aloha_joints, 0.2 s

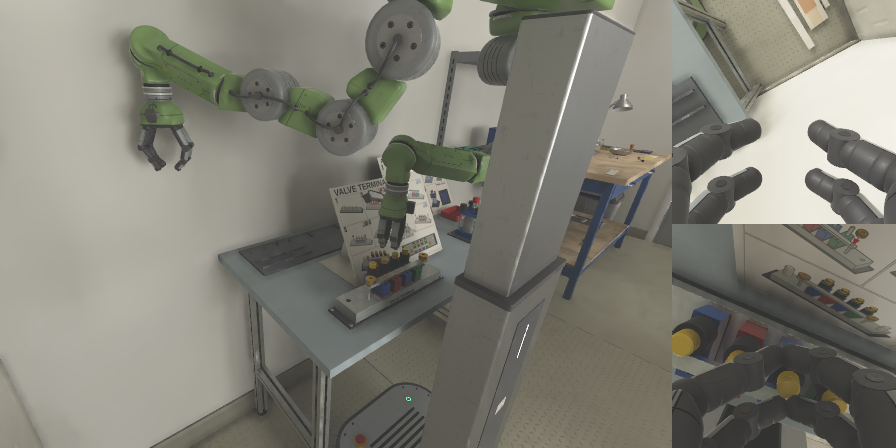R joints -64 -56 74 82 137 125 -95, 194 33 139, 0 1 -100, 42 -91 -1, 0, tips 19 -6 145, 18 5 145, -18 7 142, -18 -5 142. L joints 30 33 61 17 123 144 -28, 560 478 344, 0 -1 -100, 51 86 0, 30, tips 19 23 147, 18 -23 147, -18 -23 146, -18 23 147. Torso joints 827. Base. Camera -329 687 551, 69 -60 -40, -64 -77 4
[0.532, 0.574, 1.068, 0.297, 2.150, 2.518, -0.488, 0.23, 0.019, 0.023, 0.147, 0.018, -0.023, 0.147, -0.018, -0.023, 0.146, -0.018, 0.023, 0.147, -1.113, -0.973, 1.293, 1.433, 2.384, 2.174, -1.653, 0.00, 0.019, -0.006, 0.145, 0.018, 0.005, 0.145, -0.018, 0.007, 0.142, -0.018, -0.005, 0.142, 0.827, 0.000, 0.000, 0.000]

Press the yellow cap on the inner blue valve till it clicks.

[0.532, 0.579, 1.058, 0.298, 2.153, 2.513, -0.485, 0.23, 0.019, 0.022, 0.147, 0.018, -0.023, 0.147, -0.018, -0.022, 0.145, -0.018, 0.023, 0.147, -1.106, -0.961, 1.260, 1.428, 2.403, 2.139, -1.640, 0.00, 0.019, -0.007, 0.145, 0.018, 0.006, 0.145, -0.018, 0.015, 0.145, -0.018, -0.013, 0.145, 0.827, 0.000, 0.000, 0.000]
